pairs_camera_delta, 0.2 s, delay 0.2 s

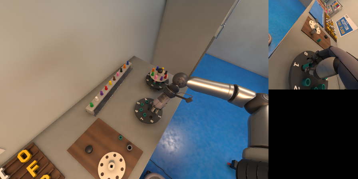R 119 115 632, -9 61 78, -81 41 -41, 8, tips 13 30 104, 21 50 105, 5 50 105, -8 36 47. Base. Camera 630, 8 -61 -79

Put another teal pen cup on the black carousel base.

position x=-1 y=+7 z=+9 rotation rx=-0.8 ry=-1.0 rz=+0.6 grip=-8 thumb thumb_x=+0 thumb_y=+7 thumb_z=-2 index index_x=-2 index_y=-5 index_z=-2 middle middle_x=+1 middle_y=-4 middle_z=-2 ring ring_x=+0 ring_y=+0 ring_z=+0
